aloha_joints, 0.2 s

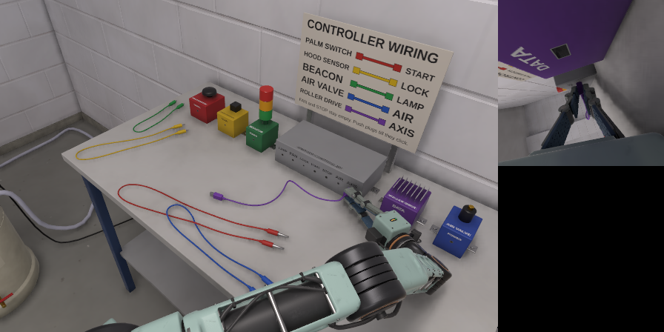R joints 30 80 16 56 75 77 -42, 735 10 43, 44 90 -8, -7 -5 -100, 12. Torso joints 330. Base. Camera 15 -240 755, 58 50 -65, 66 -75 0
[0.526, 1.395, 0.278, 0.985, 1.301, 1.335, -0.726, 0.09, 0.330, 0.000, 0.000, 0.000]

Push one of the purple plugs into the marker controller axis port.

[0.529, 1.393, 0.276, 0.985, 1.295, 1.346, -0.724, 0.21, 0.331, 0.000, 0.000, 0.000]
